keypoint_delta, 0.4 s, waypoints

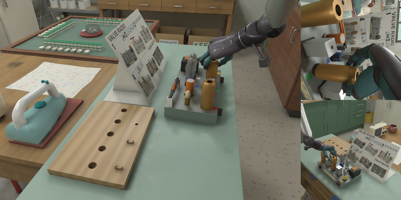R 224 374 782, -6 79 61, -99 1 -10, 34, tips 14 22 124, 24 71 125, 6 71 125, -10 43 56, -22 42 51. Base. Camera 525, -1 56 83, 100 1 0

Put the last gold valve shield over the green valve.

R502502503482501497510499499t501520495i499489497m500491497r500500500l500500500 B500500500
